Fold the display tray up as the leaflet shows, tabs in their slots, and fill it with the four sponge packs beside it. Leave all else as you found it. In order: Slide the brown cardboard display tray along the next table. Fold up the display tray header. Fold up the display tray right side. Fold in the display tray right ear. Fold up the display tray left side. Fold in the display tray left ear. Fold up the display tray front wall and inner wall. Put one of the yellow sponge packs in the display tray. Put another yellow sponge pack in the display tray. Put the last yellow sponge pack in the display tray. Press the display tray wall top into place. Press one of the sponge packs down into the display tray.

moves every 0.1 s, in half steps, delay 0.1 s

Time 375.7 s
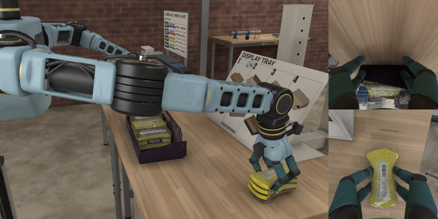C521 R568605403519598509545500411019t519481628i519517628m481519628r481481628e488536369 L475609516512589456597500526080t518548631i519452631m481452631r481549631e400535566

R491408500t500512498i500484495m500482494r500519494
R474406507t500506500i500491498m500490498r500511497
R452420512498502501500t500504500i500494499m500493499r500508499
R422444523497506499500t500504500i500495499m500494499r500507499
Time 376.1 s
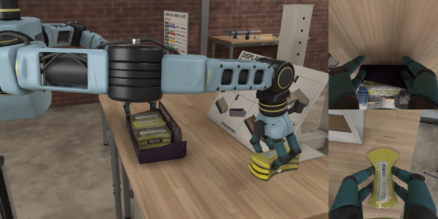C521 R566590404519598509545500411020t519481630i519518629m481519630r481480630e487529365 L474609516512589456597500526080t518548631i519452631m481452631r481549631e400535566

R398464529495508498500t500503500i500496499m500495499r500506499
R383478535496510500500t500503500i500496500m500495499r500505499
R376484536496510500500t500503499i500496499m500495499r500505499
R375486537496510500500t500503499i500496499m500495499r500504499
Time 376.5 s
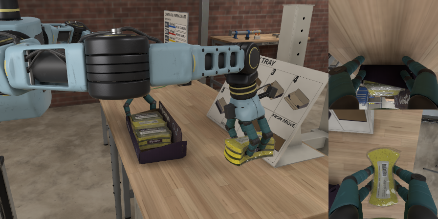C521 R549584409521598505540496409028t519479631i519523631m481524631r481476631e482524355 L474609516512589456597500526080t518548631i519452631m481452631r481549631e400535566

R375486537496510500500t500502499i500496499m500495499
R376488536494510501500i500496499m500495499r500504499e486486482
R376488536494510501500i500496499m500496499e492482493
R376488536494510501500
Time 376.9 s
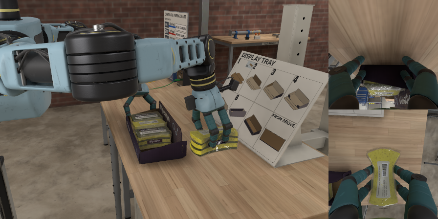C521 R528582415523597501535493406031t519477631i519525631m481525632r481474632e478522348 L474609516511589456597500526080t518548631i519452631m481452631r481549631e400535566

R375488537494510501500i500496499
R378490540494510501500r500504499
R386494545493508499500
R402502559487506498500i500496499
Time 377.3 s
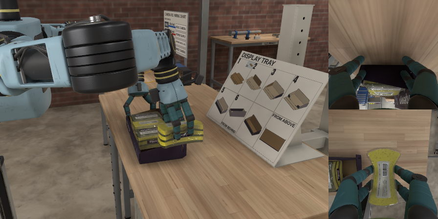C521 R507580422524597496529489405032t519477631i519525631m481526632r481474632e477519349 L474609516511589456597500526080t518548631i519452631m481452631r481549631e400535566

R419514574480506497500
R441528594472504494500
R459536603469502494500
R474534588474500493500
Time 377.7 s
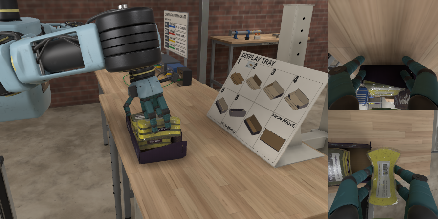C521 R494583435526595483525476406032t519477631i519526631m481526632r481474632e485516366 L474609516512589456597500526080t518548631i519452631m481452631r481549631e400535566

R483524561484498495500
R488512529492498498500
hold
hold
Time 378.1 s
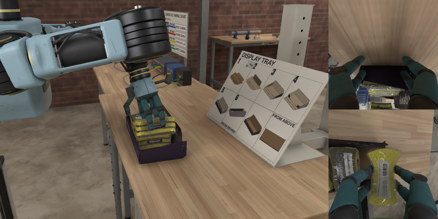C521 R491586446529592473525465410032t519477631i519526631m481526632r481474632e489517387 L474609517512589456597500526080t518548631i519452631m481452631r481549631e400535566

R501500497502500499500
Rt500502500
hold
hold
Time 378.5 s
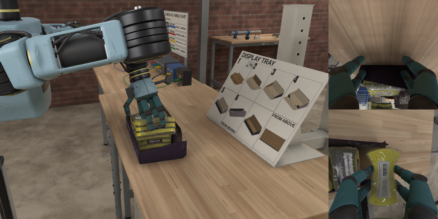C521 R492587445529592473525466409033t519477631i519526631m481526632r481474632e489517387 L474609517512589456597500526080t518548631i519452631m481452631r481549631e400535566

hold
R497498495
R499498494e499492498
R499498494
hold
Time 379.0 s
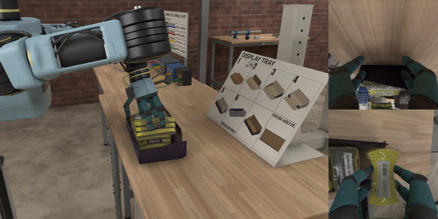C521 R492586445529592473525466409033t519476632i519525631m481526632r481474632e489516387 L474609517512589456597500526080t518548631i519452631m481452631r481549631e400535566

hold
hold
R502514508
R505530518
R508538523
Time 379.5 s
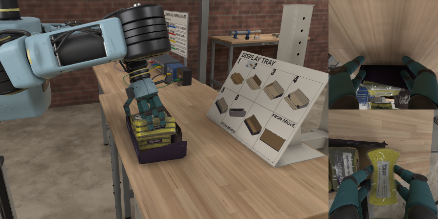C521 R492587445529592473525466409033t519476632i519525631m481526632r481474632e489516387 L474609517512589456597500526080t518548631i519452631m481452631r481549631e400535566

R507536526
R503528523
R498520522504500500500
R496522514510500502500
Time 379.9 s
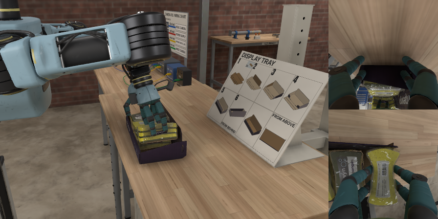C521 R493593450529592473525465409033t519476632i519525631m481526632r481474632e489520393 L474609517512589456597500526080t518548631i519452631m481452631r481549631e400535566

R496528502515500503500
R499536494521500505500
R502538490523500506500
R501538488524500507500
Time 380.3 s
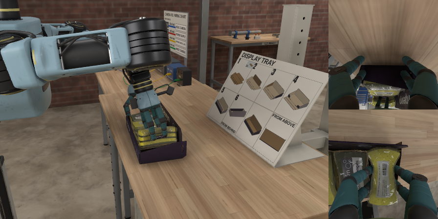C521 R493598452527594480525473407033t519476632i519525631m481526632r481474632e490522391 L474609517512589456597500526080t518548631i519452631m481452631r481549631e400535566

R501534488524500507500
R500524491518500504500
hold
hold
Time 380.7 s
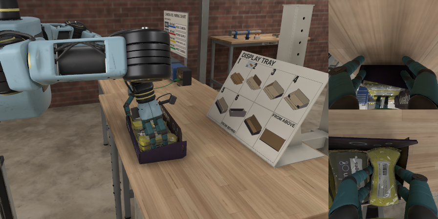C521 R493604451523597493526487404033t519477632i519525631m481526632r481475631e490526383 L474609516512589456597500526080t518548631i519452631m481452631r481549631e400535566

hold
hold
R496494502t500501500i500498500m500497500r500501500
R496486505t500494500i500505500m500504500r500494500
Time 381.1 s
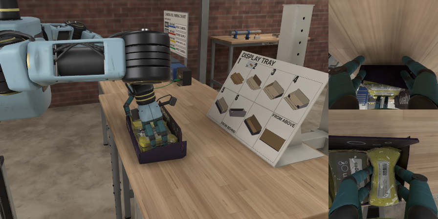C521 R493605450523597494526488404033t519477632i519525631m481526632r481475631e490526382 L474609517512589456597500526080t518548631i519452631m481452631r481549631e400535566

R494474506t500485500i500513500m500512500r500487500
R493458504t500484499i500514499m500513499r500485500 L497496499
R491430500499500503500t500488499i500512499m500512499r500486500 L494476506502500499500
R490404494501500506500i500506499m500506499r500489499 L488452511505500502500
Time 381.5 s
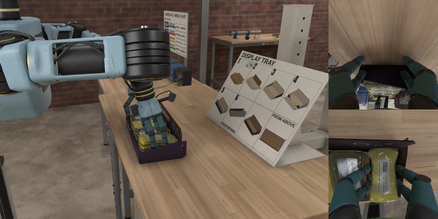C521 R493601451523597494526488404055t519464632i519535631m481535632r481466631e490525382 L474609517512589456597500526080t518548631i519452631m481452631r481549631e400535566

R496384480503500514500t500498500i500502500r500494499 L478426501515500503500
R501378463506502524500r500499500 L467416481524500507500
R509378452508502532500r500502500 L458432447532500510500
R510386450509502534500e479474434 L453458421535500511500e541464487
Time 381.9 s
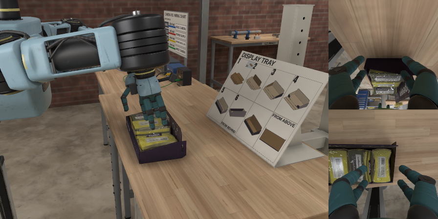C521 R492583449516599496526492404066t519458631i519541631m481541631r481456631e488518375 L471599517510592463597499526080t518548631i519452631m481452631r481549631e397531567

R507420462507500526500r500502500 L450484402535500511500
L448498394535500511500
L447504392534500509500
L449510396532500510500
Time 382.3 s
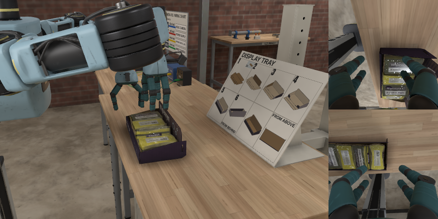C521 R493568443502600500527500404066t519458631i519541631m481541631r481458631e485515366 L464594505506598481596500526080t518548631i519452631m481452631r481549631e406525564

R499498498 L457518419524502507500
L467528445514502506500
L479532473
L488530490
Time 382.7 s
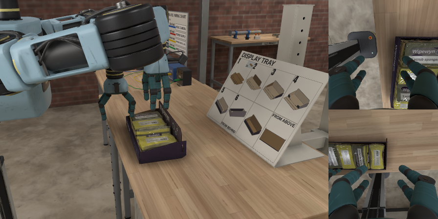C521 R493568443500600500527500404066t519458631i519541631m481541631r481459631e485515366 L456596489501600499597500526080t518548631i519452631m481452631r481549631e423523555

L496526500
L498522501
L500520500e506502494
L499516498e504504498
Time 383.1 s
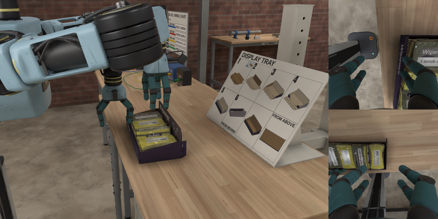C521 R493567443500600500527500404066t519458631i519541631m481541631r481459631e485515366 L455602487500600500597500526080t518548631i519452631m481452631r481549631e425525554

L497516499500500500500e504502498
Lr500499501e502508499
R501500502
hold
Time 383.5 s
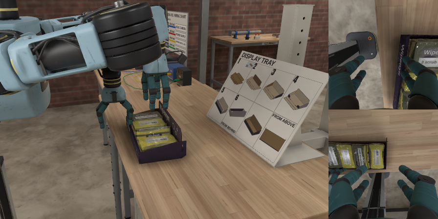C521 R492567442500600500527500404066t519458631i519541631m481541631r481459631e485515366 L455603487502600501597498526080t519549631i519452631m481452631r481549630e426525553

hold
Lr500498501
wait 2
Lt500499501
R501500502
Lr500497501
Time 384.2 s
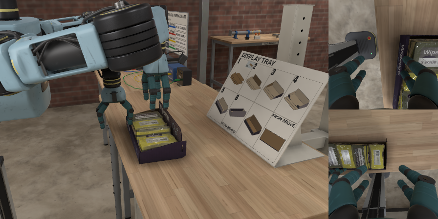C521 R493567443500600500527500404066t519458631i519541631m481541631r481459631e485515366 L455603487503600501597497526080t519549631i519452631m481452631r481549631e425525554

Lt500498501
hold
hold
R498500501 L497512499r500497501
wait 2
Lt500499500
hold
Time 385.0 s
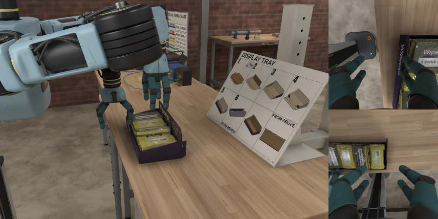C521 R493568443500600500527500404066t519458631i519541631m481541631r481459631e485515367 L455603487503600501596497526080t519548631i519452631m481452631r481548631e425525553

L497504499
L497484499
L497458504t499499500
L496436509
L490420519r500501500
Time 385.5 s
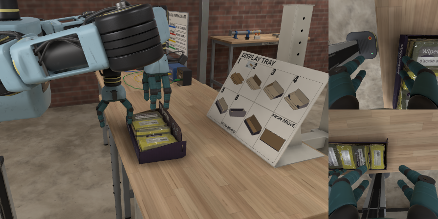C521 R493568443500600500527500404066t519458631i519541631m481541631r481459631e485515367 L455601487501600500597499526079t519547631i519452631m481452631r481546632e425524554

L486412533t500501500
L484408547r500502499
L483404554
L485412553e434472526
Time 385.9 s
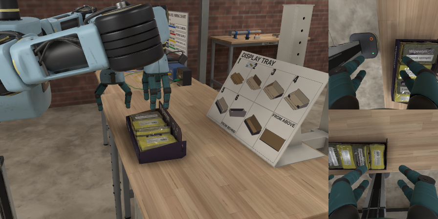C521 R493567443500600500527500404066t519458631i519541631m481541631r481459631e485515367 L453586492501600500597499526079t518548631i519452631m481452631r481547632e417519558

L488442533
L492472515
R499500498
hold
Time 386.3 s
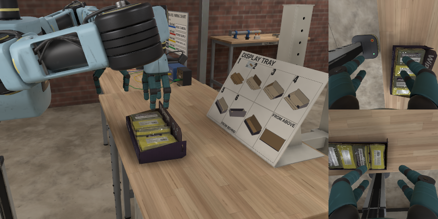C521 R493567443500600500527500404066t519458631i519541631m481541631r481459631e485515367 L451575499500600500597500526080t518548631i519452631m481452631r481548631e408515562

hold
R498532522490502498500
R496564543482502496500
R497590558477500494500
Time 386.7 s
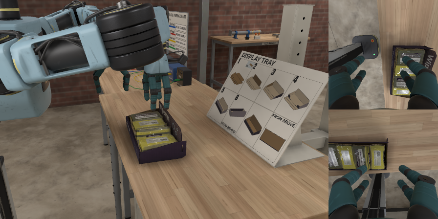C521 R493569444500600499526499404066t519458631i519541631m481541631r481459631e486515368 L451574499500600500597500526080t518548631i519452631m481452631r481548631e408515562

R496594561477500492500
R498586547483500493500
R496574527490500494500
R496558509
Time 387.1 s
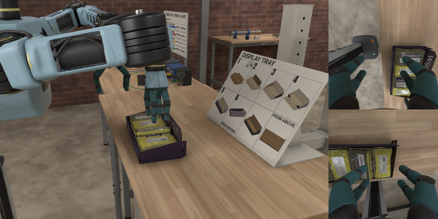C521 R493584454503599485526484405066t519458631i519541631m481541631r481459631e490519386 L451575499500600500597500526080t518548631i519452631m481452631r481548631e408515562

R497548499
R499540494
R501536493
R501532493
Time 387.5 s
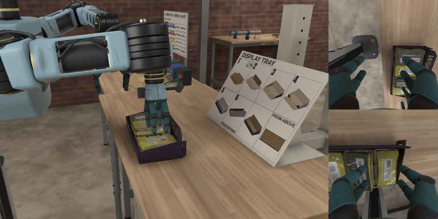C521 R493594455505598483525482405066t519458631i519541631m481541631r481459631e490523389 L451575499500600500597500526080t518548631i519452631m481452631r481548631e408515562

R501530493
R500528491
R500524491
R499500494
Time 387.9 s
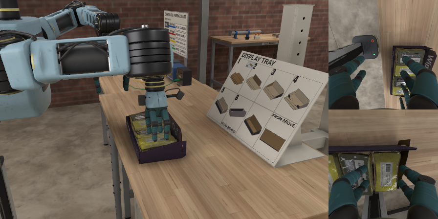C521 R493599454505598483525483405065t519459631i519541631m481541631r481460631e490526388 L451575499500600500597500526080t518548631i519452631m481452631r481548631e408515562

R498472496e498480496
R495440496504500503500r500498501
R494418492509500504500r500498501
R489396488516500505500r500499500
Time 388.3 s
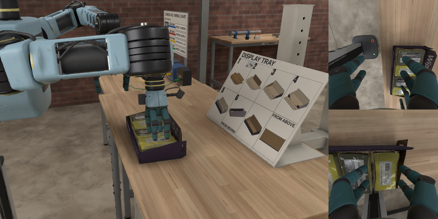C521 R493596453505599484526484405066t519459631i519541631m481541631r481459631e490523387 L451575499500600500597500526080t518548631i519452631m481452631r481548631e408515562

R489386483522500507500
R489394483521500505500
R491416487516500505500
R494448492509500504500
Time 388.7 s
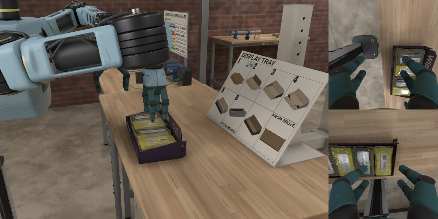C521 R492578451502600496526495404066t519459631i519541631m481541631r481459631e488517377 L451575499500600500597500526080t518548631i519452631m481452631r481548631e408515562

hold
hold
hold
hold
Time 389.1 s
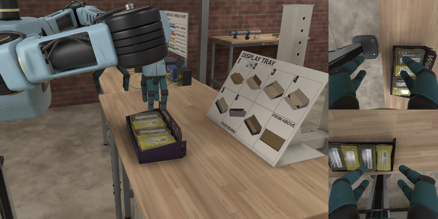C521 R491571450500600500526500403066t519459631i519541631m481541631r481459631e488516374 L451575499500600500597500526080t518548631i519452631m481452631r481548631e408515562

hold
hold
R496498497
hold
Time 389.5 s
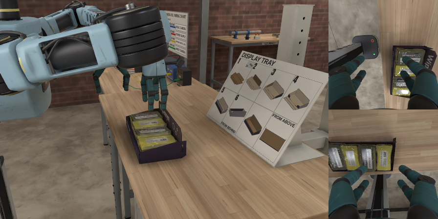C521 R491571450500600500526500403066t519459631i519541631m481541631r481459631e488516374 L451575499500600500597500526080t518548631i519452631m481452631r481548631e408515562

hold
hold
hold
hold
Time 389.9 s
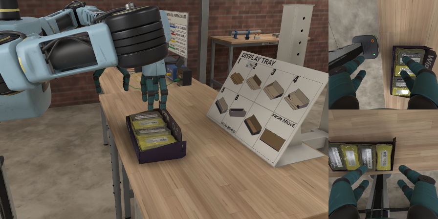C521 R491571450500600500526500403066t519459631i519541631m481541631r481459631e487515374 L451575499500600500597500526080t518548631i519452631m481452631r481548631e408515562

done
